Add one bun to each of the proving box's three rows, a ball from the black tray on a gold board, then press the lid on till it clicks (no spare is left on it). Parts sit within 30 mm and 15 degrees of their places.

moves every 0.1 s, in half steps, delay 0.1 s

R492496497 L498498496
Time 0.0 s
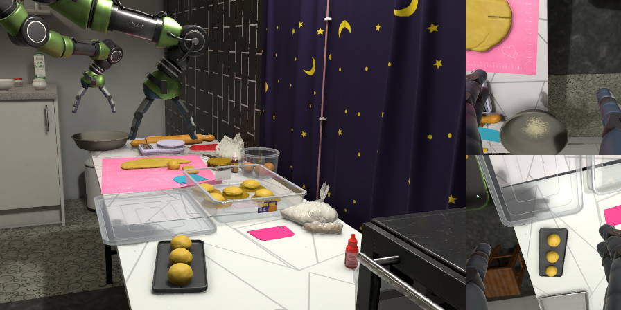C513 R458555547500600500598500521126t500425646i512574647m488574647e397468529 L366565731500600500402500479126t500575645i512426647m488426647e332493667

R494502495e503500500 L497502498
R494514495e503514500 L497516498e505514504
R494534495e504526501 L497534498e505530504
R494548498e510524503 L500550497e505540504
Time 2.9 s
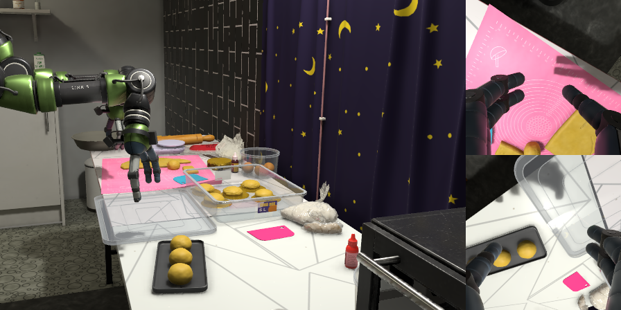C513 R447584531511599506509493599103t500439646i512560647m488560647e362523521 L401587668493599490437503578042t500530646i512471647m488471647e334525632

R421488439494424511500 L566492351490556487500t500492497i500506498m500506498
R419484438494424511500 L565490353488552486500t500497500i500503500m500503500
R421480439493424510500 L559486357489548484500t500493498i500505499m500505499
R425476440494424508500 L555486363489542484500t500485495i500512497m500512497
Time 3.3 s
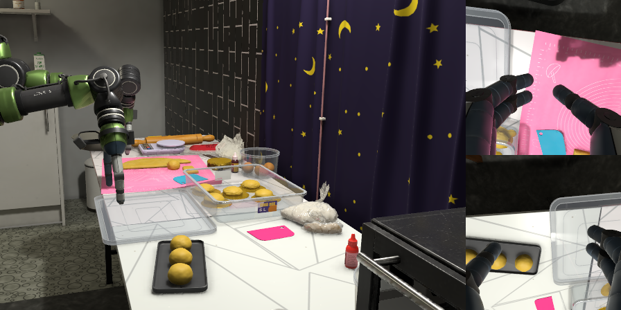C513 R433582521501600505461495592103t500439646i512560647m488560647e344531514 L413586641496599486469512594023t500520645i512480646m488480646e335526622

R431472445495426504500 L546486381488534486500t500499500i500502500m500502500
R438468450494430501500 L535488406489526489500t500505502i500498501m500498501
R452470461495440496500 L522490439492516491500
R465474470496454495500 L510494467
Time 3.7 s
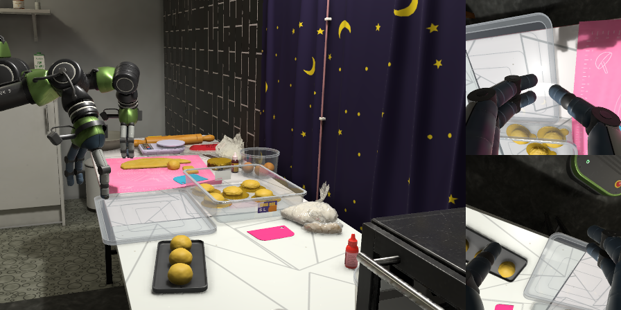C513 R421577510497600501424497565103t500439646i512560647m488560647e326535509 L422584620500598481490519598016t500517645i512484646m488484646e336525615

R478482483498470496500 L503496487497502498500
R489488491500484497500
hold
L499500502
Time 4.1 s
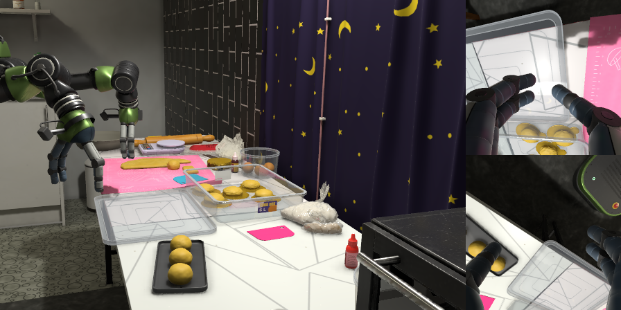C513 R417574507500600500414500550103t500439646i512560647m488560647e318536507 L423583617502598479493521597019t500519645i512482646m488482646e336525614

hold
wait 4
R497498500 L496498502
hold
hold
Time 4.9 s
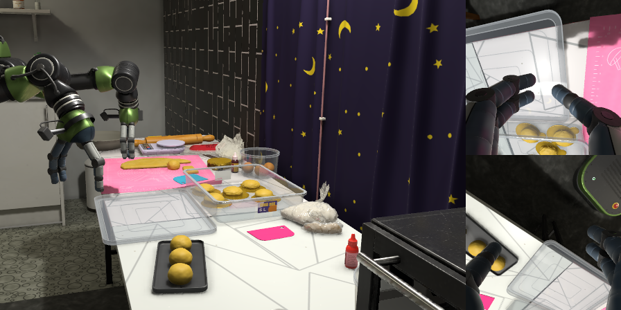C513 R417574507500600500414499550103t500439646i512560647m488560647e318536507 L423583617502598479493521597019t500519645i512482646m488482646e336525614

R497498500 L497498500
hold
R497498500
hold
B504503501
B511508503
B519514504
